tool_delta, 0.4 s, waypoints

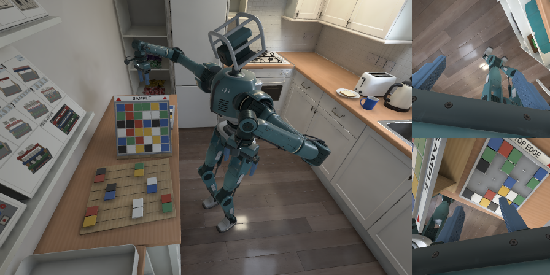R -367 526 1212, -1 100 1, -73 -1 69, 57. L 153 580 563, 0 100 0, -76 0 65, 110. Base. Camera 876, 2 62 78, 100 -4 0

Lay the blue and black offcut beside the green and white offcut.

R498458475501499485500 L501501500 B500499500
